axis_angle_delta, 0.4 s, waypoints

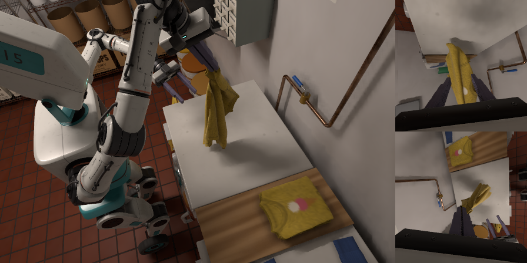R 528 -134 502, 45 1 -89, -83 38 -41, 3. L 478 61 220, 35 -88 -33, 93 36 2, 63. Base. Camera 333 -638 947, 13 57 -82, 92 -37 -11

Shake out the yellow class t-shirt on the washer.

right position: 0.5 0.3 -0.1; rotation: -0.03 -0.04 -1.00 9.8; gripper: 0.3
left position: -1.2 -5.1 -0.9; rotation: -0.48 -0.24 0.84 7.2; gripper: 5.9
base: 0.0 0.0 0.0
